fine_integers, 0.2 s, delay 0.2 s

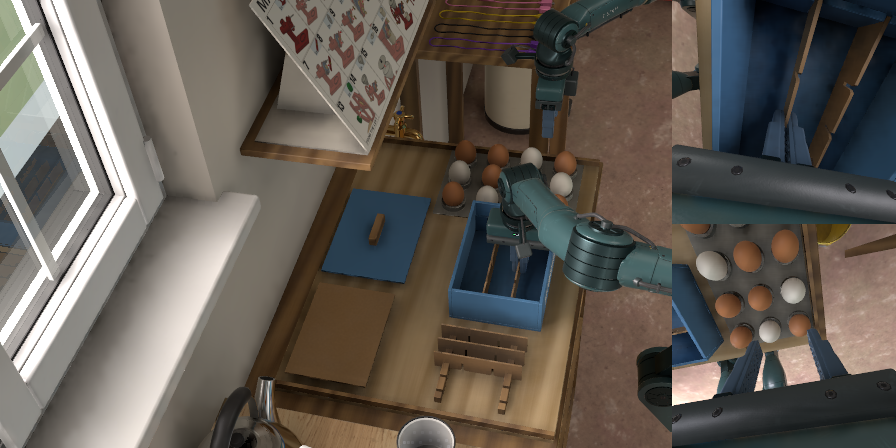R 384 -341 171, 0 0 -100, -18 -98 0, 53. L 446 -81 51, -1 0 -100, 98 -19 -1, 2. Base. Camera 513 1111 1428, 15 -68 -72, -99 -10 -11
38360,-34089,17054,31275,-2874,72,5337,44632,-8052,5113,-24201,-19907,186,225,0,0,0

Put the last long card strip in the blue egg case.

38355,-34090,17055,31275,-2875,72,5338,44630,-8051,4313,-24211,-19924,173,1425,-1,0,0
